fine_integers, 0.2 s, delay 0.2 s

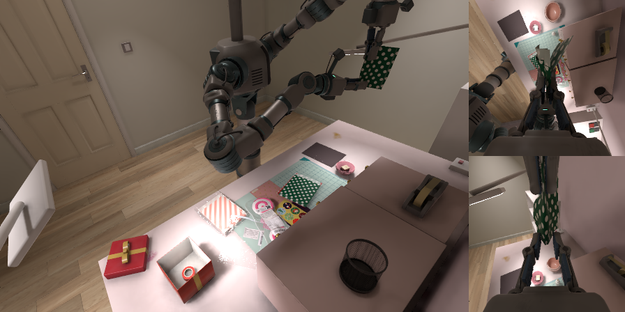R 492 -99 504, 68 72 -17, 73 -69 -1, 22. L 505 -85 594, 0 0 -100, 73 -69 0, 4. Base. Camera 529 -957 817, -44 67 -60, 87 49 -9
49205,-9927,50446,-19054,-8144,-16019,2240,50484,-8535,59353,28851,12396,-46,442,0,0,0

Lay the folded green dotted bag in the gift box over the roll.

49519,-9555,53541,-18529,-7932,-16475,3658,50462,-8570,59319,28869,12389,-28,638,0,9,0
